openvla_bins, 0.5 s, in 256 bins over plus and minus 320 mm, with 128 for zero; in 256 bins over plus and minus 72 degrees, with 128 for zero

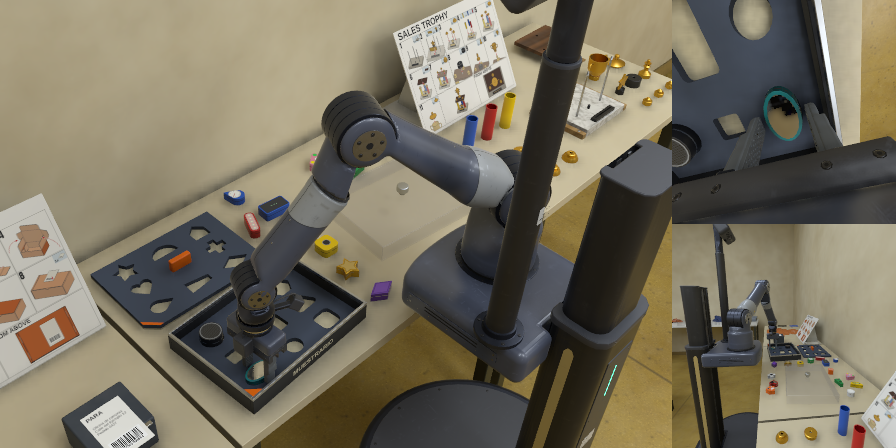R -148 274 1511, -3 76 65, 76 44 -48, 48. Base. Camera 1232, 2 -76 -65

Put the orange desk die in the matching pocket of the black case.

135 92 142 128 133 132 112 128 128 128
